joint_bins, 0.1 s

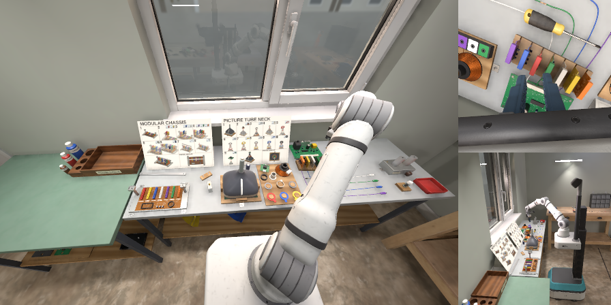R joints 38 47 71 -12 58 122, 573 -450 197, -4 -19 -98, -44 88 -16, 21. Torso joints 479. Base. Camera 4 146 771, 69 -4 -72, -5 -100 0

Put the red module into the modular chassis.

130 134 122 133 128 145 49 128 128 128 128
